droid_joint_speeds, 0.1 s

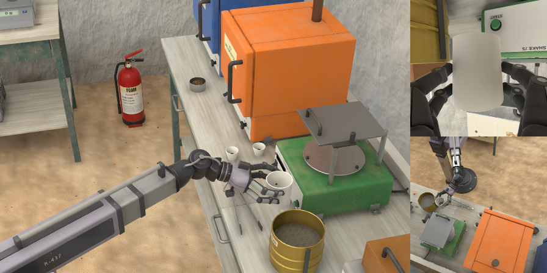R joints 63 54 97 -66 -47 -17, 271 -785 152, -28 -91 -30, 96 -29 0, 66, tips 18 -44 147, 18 38 146, -18 42 147, -18 -44 147. Torso joints 757. Camera -901 -314 1288, 78 -17 -60, -22 -98 -1

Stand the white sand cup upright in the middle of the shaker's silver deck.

[0.00, 0.000, 0.000, 0.06, -0.01, -0.04, 0.60, 0.000, 0.000, 0.000, 0.000, 0.000, 0.000, 0.000, 0.000, 0.000, 0.000, 0.000, 0.000, 0.109]
